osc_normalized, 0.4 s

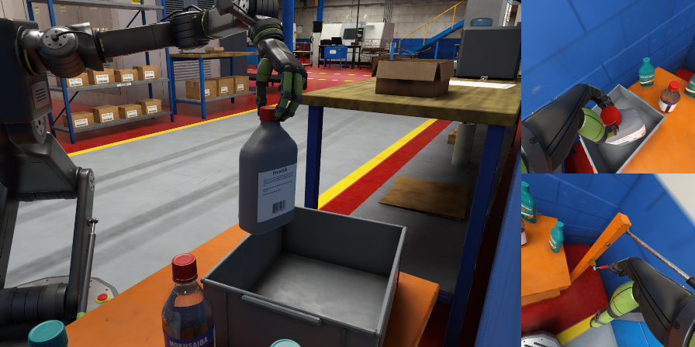R 420 75 1014, 0 0 -100, 100 0 0, 96, tips 15 -12 123, 21 106 124, 4 106 125, -13 107 122, -28 104 102. L 397 676 967, 13 -22 -97, -84 -55 1, 33, tips 15 -22 124, 25 -70 125, 7 -71 125, -10 -43 56, -22 -42 51. Camera 1093 527 1094, -93 17 -33, 18 98 0

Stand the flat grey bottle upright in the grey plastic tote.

[0.000, 0.000, 0.000, 0.000, 0.000, 0.000, -1.00, 0.000, 0.000, 0.000, 0.000, 0.000, 0.000, 0.000, 0.000, 0.000, 0.000, 0.000, 0.000, 0.000, 0.000, 0.000, 0.060, 0.455, -0.319, 0.006, 0.008, 0.434, 0.62, 0.007, 0.001, 0.001, 0.000, 0.000, 0.000, 0.000, 0.000, 0.000, 0.000, 0.000, 0.000, 0.000, 0.000, 0.000]
